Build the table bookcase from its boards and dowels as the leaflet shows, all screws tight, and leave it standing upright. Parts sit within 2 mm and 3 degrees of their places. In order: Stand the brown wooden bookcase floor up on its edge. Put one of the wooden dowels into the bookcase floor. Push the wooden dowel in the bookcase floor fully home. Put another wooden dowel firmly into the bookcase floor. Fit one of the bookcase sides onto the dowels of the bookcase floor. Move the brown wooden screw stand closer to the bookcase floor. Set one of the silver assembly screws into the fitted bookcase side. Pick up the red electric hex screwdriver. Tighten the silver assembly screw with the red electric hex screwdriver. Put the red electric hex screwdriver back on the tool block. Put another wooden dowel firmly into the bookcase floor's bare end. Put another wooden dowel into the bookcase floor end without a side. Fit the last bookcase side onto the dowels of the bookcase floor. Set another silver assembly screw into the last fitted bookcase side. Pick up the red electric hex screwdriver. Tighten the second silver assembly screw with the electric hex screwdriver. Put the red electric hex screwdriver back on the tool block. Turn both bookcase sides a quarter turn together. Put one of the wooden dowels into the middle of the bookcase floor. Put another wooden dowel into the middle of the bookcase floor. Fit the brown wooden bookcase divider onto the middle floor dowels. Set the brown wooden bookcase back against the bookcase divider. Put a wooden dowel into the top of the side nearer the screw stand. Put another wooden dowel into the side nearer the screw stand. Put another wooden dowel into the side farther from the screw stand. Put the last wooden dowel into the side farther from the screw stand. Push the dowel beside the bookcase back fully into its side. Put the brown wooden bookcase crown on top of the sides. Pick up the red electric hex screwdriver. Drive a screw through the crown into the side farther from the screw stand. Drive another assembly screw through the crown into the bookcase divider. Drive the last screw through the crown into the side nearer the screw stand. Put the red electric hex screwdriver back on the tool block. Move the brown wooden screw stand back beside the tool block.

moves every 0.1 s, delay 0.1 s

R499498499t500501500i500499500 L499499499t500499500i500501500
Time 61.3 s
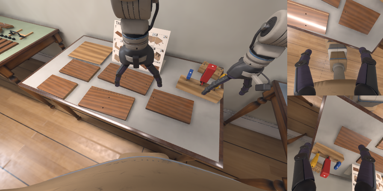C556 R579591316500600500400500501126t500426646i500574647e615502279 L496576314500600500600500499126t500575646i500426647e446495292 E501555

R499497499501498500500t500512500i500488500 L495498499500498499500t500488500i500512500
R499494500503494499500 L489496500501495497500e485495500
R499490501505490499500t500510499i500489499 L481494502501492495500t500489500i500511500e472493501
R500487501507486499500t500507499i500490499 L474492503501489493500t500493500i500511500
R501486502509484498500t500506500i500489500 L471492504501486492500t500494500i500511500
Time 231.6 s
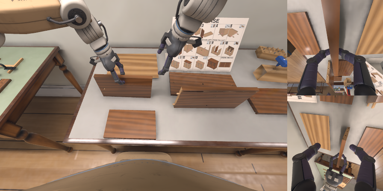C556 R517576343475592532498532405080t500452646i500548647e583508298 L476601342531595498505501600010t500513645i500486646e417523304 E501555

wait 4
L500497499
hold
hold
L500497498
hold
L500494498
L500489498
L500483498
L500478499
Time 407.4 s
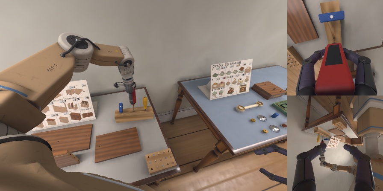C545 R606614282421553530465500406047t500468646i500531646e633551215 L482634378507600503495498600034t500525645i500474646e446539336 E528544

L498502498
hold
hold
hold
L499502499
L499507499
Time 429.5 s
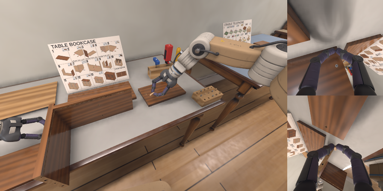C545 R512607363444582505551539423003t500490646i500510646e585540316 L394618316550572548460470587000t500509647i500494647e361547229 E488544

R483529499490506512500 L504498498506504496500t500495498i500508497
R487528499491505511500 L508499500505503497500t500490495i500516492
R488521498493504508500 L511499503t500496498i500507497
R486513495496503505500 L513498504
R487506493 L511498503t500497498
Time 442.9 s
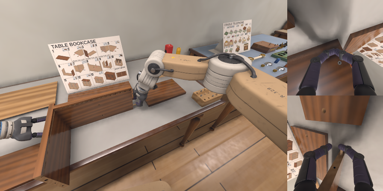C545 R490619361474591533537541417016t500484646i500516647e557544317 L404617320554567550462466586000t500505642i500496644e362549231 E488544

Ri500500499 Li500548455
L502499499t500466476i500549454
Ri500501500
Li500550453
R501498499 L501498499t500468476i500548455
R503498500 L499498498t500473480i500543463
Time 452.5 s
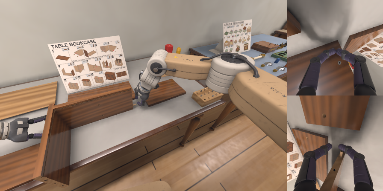C545 R492619362473591533537541417017t500484646i500517646e559544317 L402617318555567550462466586000t500508641i500497644e361549229 E488544

Lt500469478i500541459
Lt500476483i500536468
Lt500483489i500530477
Lt500489493i500523485
Lt500495497i500515492
Lt500500499i500506497
Lt500505502i500497502
Lt500504502
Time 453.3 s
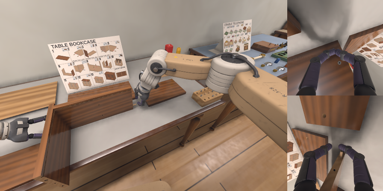C545 R492619362473591533537541417017t500484646i500517646e559544317 L402617318555567550462466586000t500508640i500496644e361549229 E488544

Lt500503502
Lt500488495i500518489
Lt500473484i500537470
Lt500466475i500543455
Lt500472480i500538464
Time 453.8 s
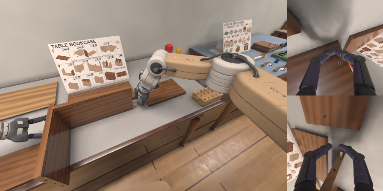C545 R492619362473591533537541417017t500484646i500517646e559544317 L402617318555567550462466586000t500507641i500497643e361549229 E488544

Lt500479486i500533473
Lt500486491i500526481
Lt500492494i500519488
Lt500497498i500511494
Lt500502501i500502500
Lt500505503i500496503
hold
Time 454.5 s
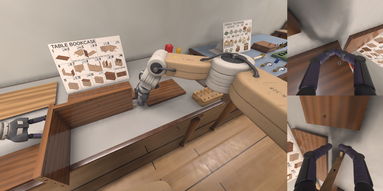C545 R492619362473591533537541417017t500484646i500517646e559544317 L402617318555567550462466586000t500509641i500496644e361549229 E488544

Lt500502501i500498501
Lt500484492i500523485
Lt500469481i500541465
Lt500467475i500543455
Lt500474481i500537466
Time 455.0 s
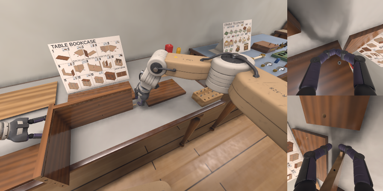C545 R492619362473591533537541417017t500484646i500517646e559544317 L402617318555567550462466586000t500506641i500497644e361549229 E488544

Lt500480486i500532474
Lt500487491i500525482
Lt500493495i500517489
Lt500498499i500509496
Lt500503502i500500501
Lt500504503i500497503
Li500497502
Lt500499500i500503499
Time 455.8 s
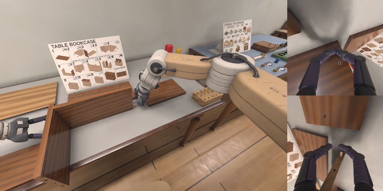C545 R492619362473591533537541417017t500484646i500517646e559544317 L402617318555567550462466586000t500510642i500494646e361549229 E488544

Lt500482490i500527482
Lt500468478i500542461
Lt500469477i500541459
Lt500476483i500535469
Lt500482488i500529477
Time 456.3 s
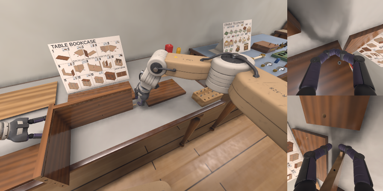C545 R492619362473591533537541417017t500484646i500517646e559544317 L402617318555567550462466586000t500505640i500496644e361549229 E488544

Lt500489493i500522485
Lt500495497i500514492
Lt500501500i500506498
Lt500505503i500497503
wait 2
Lt500492496i500512493
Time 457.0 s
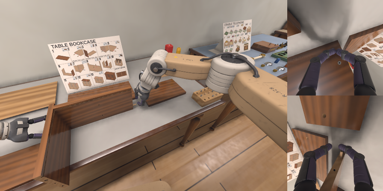C545 R492619362473591533537541417017t500484646i500517646e559544317 L402617318555567550462466586001t500511643i500494646e361549229 E488544

Lt500476487i500533475
Lt500466475i500544455
Lt500472480i500539463
Lt500478485i500533472
L502498500t500485490i500527480
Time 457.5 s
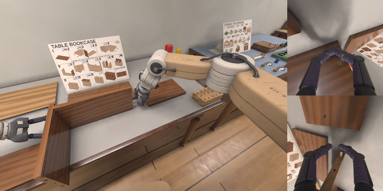C545 R492619362473591533537541417017t500484646i500517646e559544317 L402617318555567550462466586000t500505640i500497644e361549229 E488544

R500498499 L504498501t500491495i500519488
R499498499 L506498501t500497498i500511494
R498498498 L507499501t500503501i500502500
R497498497 L507499502t500505502i500497502
R496498496 L507498502
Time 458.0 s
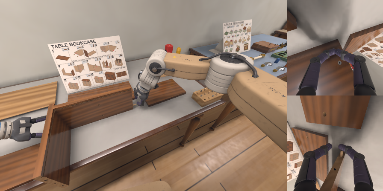C545 R491619362473591533537541417017t500484646i500517646e558544317 L404617319554567550462466586000t500510642i500496645e362549231 E488544

R496498497 L506497501
R498499497 L506498501t500487493i500518489
Lt500472482i500535470
Lt500467475i500542457
L504496501t500474481i500536466
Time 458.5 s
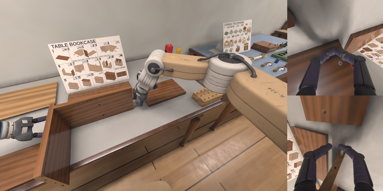C545 R490619361474591533537541417016t500484646i500516646e557544316 L405618319554567550462467586000t500506640i500497643e362549231 E488544

Lt500480486i500531475
Lt500486491i500524483
Ri500501501 Lt500492496i500517490
Lt500497499i500509496
Lt500503502i500500502
Lt500504503i500496504
R497499497 L505497501t500503502
R494499496 L507498502
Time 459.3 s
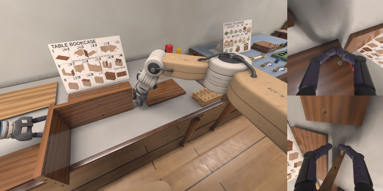C545 R490619362474591533537541417015t500484646i500515647e557544316 L404617320554567550461466586000t500511642i500497644e362549231 E488544

R491499494i500502501 L508498502t500490496i500511494
R489499493 L510498503t500475486i500531477
R488499493i500503501 L511498504t500464474i500543456
R487499492 L512497504t500465476i500543458
R485500491i500504501 L513497503i500544459
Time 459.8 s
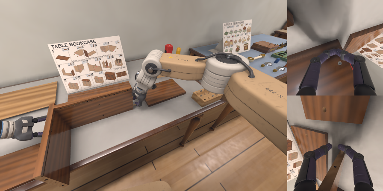C545 R489619361475591534538541417015t500484646i500515646e554543316 L404618320553568551461467586000t500507641i500498642e362549231 E488544

R484500490 L514497503t500466477
R483500490i500505502 L515497504i500545458
R481500490i500506502 L517497505t500466477i500546458
R482500490
R483500490i500507503 Lt500466477
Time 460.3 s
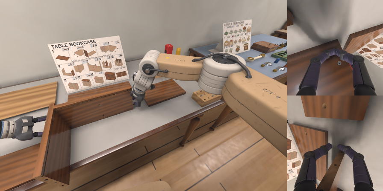C545 R487619361476591534538541417014t500484646i500514645e552543316 L404617320552568551460467585000t500506642i500497643e362549231 E488544

hold
Ri500508503 Lt500466476i500547457
Ri500508503 Lt500465476i500548457
Ri500509503
hold
R482500489i500509504 Li500548456
R481501489i500510504
R481501488 L519499504
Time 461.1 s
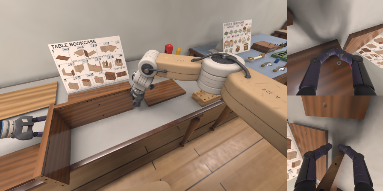C545 R487619361477591534539541417015t500484646i500515646e551543315 L404617320552568551460466585000t500505642i500496644e361549231 E488544

R480502488
R480502488i500511504
L519499505
Ri500512504
hold
Ri500513504
hold
Ri500514504
R484502490 L516499503
R488502491 L513499502
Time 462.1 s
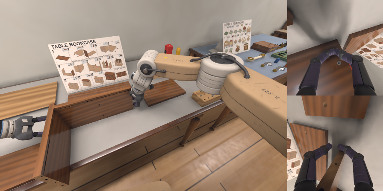C545 R486619360477591534539541417014t500484646i500514646e551543315 L404617320552568551460466585000t500505642i500496644e361549231 E488544

R493502493i500515504 L509499500
R498502495 L505499498
R503502497 L501499497
R507501500 L497499496t500501503i500500502
R512498504i500501500 L496498496t500501503
